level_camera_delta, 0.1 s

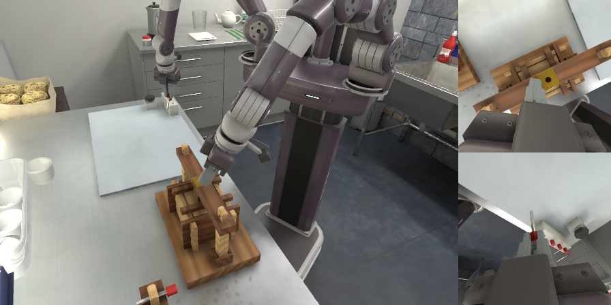R -235 519 1144, -2 97 24, -97 -8 22, 13. L -40 459 529, -41 91 8, 18 0 98, 0. Base. Camera 673, 2 58 81, 100 -4 0

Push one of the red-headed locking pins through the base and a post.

R502506449479510511487 L500500500 B500500500
